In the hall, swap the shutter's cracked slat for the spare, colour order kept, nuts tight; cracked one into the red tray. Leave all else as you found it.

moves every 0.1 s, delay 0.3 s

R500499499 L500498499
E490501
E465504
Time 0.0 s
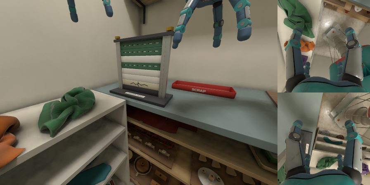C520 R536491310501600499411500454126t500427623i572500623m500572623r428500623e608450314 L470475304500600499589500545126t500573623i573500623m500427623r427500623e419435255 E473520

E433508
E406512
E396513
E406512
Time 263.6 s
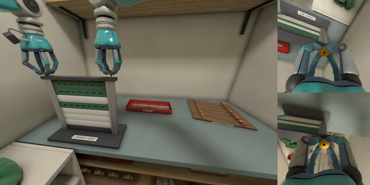C521 R475514336500600500573500431020t500483622i518500622m500517622r485500623e540457302 L408514345500600499446499416021t500518622i516500623m500484623r482500622e401467274 E488521

R500483498m503482491 Lm499517491
R501484498m503482491 Lm499517491
R501487499m503482491 Lm499517491
R501492499m503482491 Lm499517491
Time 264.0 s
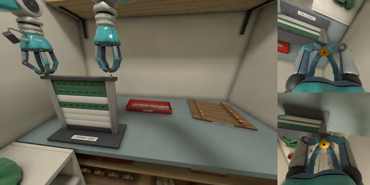C521 R475511336500600499573500431020t500483622i518500622m500517623r485500623e539456301 L408514345500600499446499416021t500518622i516500623m500484623r482500622e401467273 E488521

Rm503482491 Lm499517491
Rm503482491 Lm499517491
R500498499m503482491 Lm499517491
Rm503482491 Lm498517491
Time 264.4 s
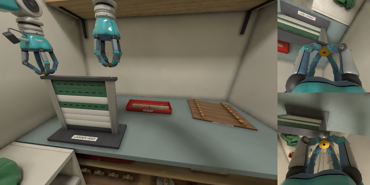C521 R475507336500600499573500431020t500483622i518500622m500517623r485500623e539454301 L408514345500600499446499416021t500518622i516500623m500484623r482500622e401467273 E488521

Rm503482491 Lm498517491
R500499499m503482491 Lm498517491
R500505499m503482491 Lm498517491
R500511498i480500490m503482491r517500491 Lm498517491
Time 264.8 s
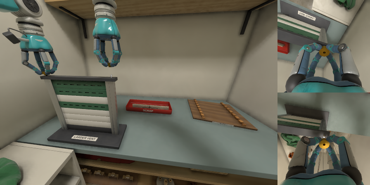C521 R475507336500600499573500431020t500483622i518500622m500517623r485500623e539454301 L408514345500600499446499416021t500518622i516500623m500484623r482500622e401467273 E488521

R500512498m503482491 Lm498517491
R500510499m503482491 Lm498517491
R500507499m503482491 Lm498517491
R501505499m503482491e500502501 Lm498517491
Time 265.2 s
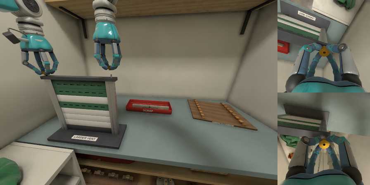C521 R475510336500600499573500431020t500483622i518500622m500517623r485500623e539455301 L408514345500600499446499416021t500518622i516500623m500484623r482500622e401467273 E488521

R501505499m503482491 Lm498517491
R500504499m503482491 Lm498517491
R500502499m503482491 Lm498517491
R501500499m503482491 Lm498517491
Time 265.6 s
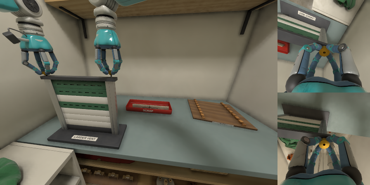C521 R475514336500600499573500431020t500483622i518500622m500517623r484500623e540457302 L408514345500600499446499416021t500518622i516500623m500484623r482500622e401467273 E488521

Ri480500489m503482491 Lm498517491
Rm503482491 Lm498517491
R500498499500504500500m503482490 L501498499500504500500m498517491
R500498500499523500500m503482490 L501498498500523500500m498517491
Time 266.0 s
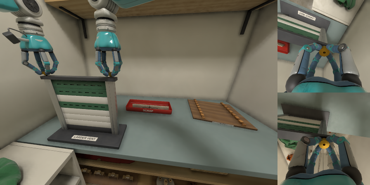C521 R475515336500600499573500431020t500483622i518500622m500517623r484500623e540458302 L408514345500600499446499416021t500518622i516500623m500484623r482500622e401467274 E488521

R500498500499542500500m503482490e497495498 L501498498500543500500m498517491
R500498499500551499500m503482490 L501498498500552500500m498517491
R500498499500554499500m503482491 L501498498500553500500m498517491
R500498500499554500500i481500490m503482491 L500498498500553500500i482500491m498517491
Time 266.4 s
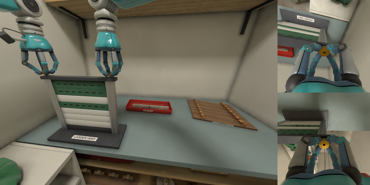C521 R475516336500600498555499416020t500483622i518500622m500517623r484500623e540458302 L408514345500600499428500431021t500518622i516500623m500484623r482500622e401467273 E488521

R500498500499554500500m503482491e497495498 L500498498500554500500m498517491
R500498499500554499500m503482491 L500498498499554500500m498517491
R499498499500554499500m503481491 L500498498499554500500m498517491
R500498499499554500500m503482491e497496498 L500498498500554500500m498517491
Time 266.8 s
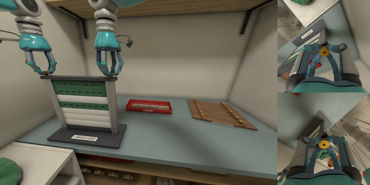C521 R475515336500600499478499402020t500483622i518500622m500517623r484500623e539456301 L408514345500600500400500503021t500518622i516500623m500484623r482500622e400467273 E488521

R500498499499553500500m503482491 L500498498500554500500i482500490m498517491
R500498499499554499500m503482490 L500498498500554500500m498517491
R500498499499554500500i480500489m503482490e497495498 L500498498499553500500m498517491
R499498499500554500500m503482490 L500498499499554500500m498517492
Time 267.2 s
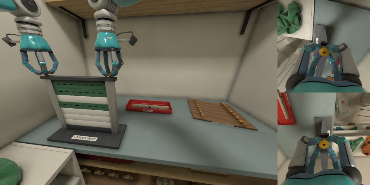C521 R475515336500600499409500458020t500483622i518500622m500517623r484500623e538454300 L408514345500600500442500581021t500518622i516500623m500484623r482500622e399467273 E488521

R500498499500554499500t501513493m503482491 L500498499500554500500m498516492
R500498499499554499500t501513493m503483491e496495496 L500498499500554500500m498517491
R499498499499554500500t501513493m503482491 L500498499499554500500m498517491
R499498499500554500500t501513493m503482491 L500498499499554500500m498517491
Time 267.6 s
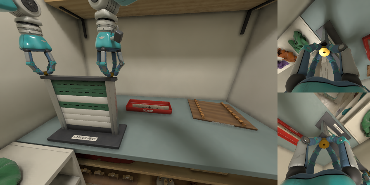C521 R475516336500600499404500527020t500483622i518500622m500516623r484500623e538452299 L407514345500600499508501600021t500518622i516500623m500484623r482500622e400467273 E488521

R499498498500553500500t501513493m503483491e497494497 L500498499500554500500m498517491r518500491
R499498498499553500500t501513493m503483491 L500498499500554499500m498517491
R499498498499554500500m503483491 L500498499499553499500m498517491
R499498498499554500500m503482491e495494495 L501498499499553500500m498517491
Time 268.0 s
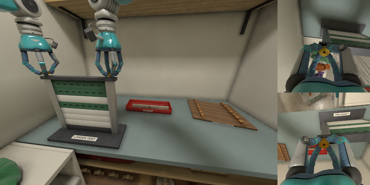C521 R475516336500600499462501593020t500483622i518500622m500516623r484500623e536449298 L407514345499600500584501554021t500518622i516500623m500484623r482500622e400467273 E488521

R499498498499554500500m503482491e497497498 L501498499500554500500m498517491
R499498498500553499500m503483491 L501498499500554500500m498517491
R499498498499554499500m503482490 L501498499499554500500m498517491
R499498498499553500500m503482491 L501498498499554500500m498517491
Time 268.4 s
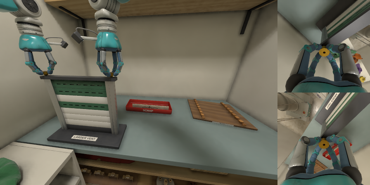C521 R476515336500600499532501595020t500483622i518500622m500517623r484500623e535447297 L407514345500600500599500487021t500518622i516500623m500484623r482500622e401467273 E488521

R499498498500553500500m503482491e502502503 L501498498500554500500m498517491
R499498498500554499500m503482491 L501498498500554500500m498517491
R499498498499550500500m503482490 L501498498499549500500m498517491
R499498498499531500500m503482490 L501498498499531500500m497517491r519500490
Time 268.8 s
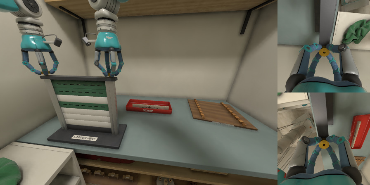C521 R475516336500600499594500533020t500483622i518500622m500517623r484500623e535447296 L408514345500600500550500413021t500518622i516500623m500484623r482500622e401467273 E488521

R499498499500511500500i481500490m503482491 L500498499500511500500m497517491
Rm503482491 Lm497517491
Rm503482491 Lm497517491
Rt500509495i485500492m503486493r514500493 Lt500490495i486500493m498513493r514500493
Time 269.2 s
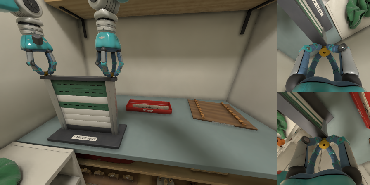C521 R475516336500600499599500486020t500483622i518500622m500517623r484500623e535447296 L408514345500600499505499400021t500518622i516500623m500484623r482500623e401467273 E488521

Rt500503499i495500498m501495498r505500498 Lt500497498i495500498m499505498r505500498
Rt500499500i501500500m500501500r499500500 Lt500501500i501500500m500499500r499500500
R499499499500497500500t500498500i502500500m500502500r498500500 L500499499500498500500t500502500i502500500m500498500r498500500
R499499499500492500500t500497500i503500500m500503500r497500500 L500499498500493500500t500503500i503500500m500497500r497500500
R500499498500475501500t500496500i504500500m500503500r496500500 L500499498500475500500t500504500i504500500m500496500r496500500
R501499499501457501500t500496500i505500500m500505499r493500500e504502503 L500499499500456500500t500503500
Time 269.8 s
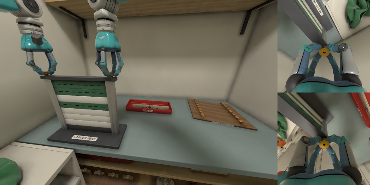C521 R475516336500600499599500486024t500482622i520500623m500519623r482500623e534447296 L408514346500600500506500400025t500520622i518500623m500482623r480500623e401467274 E488521

R501499499501448501500t500496500m500505499 L500498499501448500500t500501500r498500500
R500498499501447501500i502500501m500503500r496500500 L501498499501447500500i504500500m500496500
R500498499501447501500t500498501e503504503 L500498499500446500500r499500500
R501498500501447500500 L500498499500446500500t500501501
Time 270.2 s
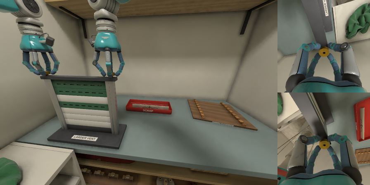C521 R475516336500600499595500531032t500478622i524500623m500523623r478500623e536448297 L408514345500600499549499413031t500523622i521500623m500479623r477500623e401467274 E488521

R501498499501447500500i499500500 L500498498501446500500
R501499499501446501500 L500499498501446501500
R501499499501446501500e503504503 L500498499500446500500
R500498499501446501500 L501498499500446500500
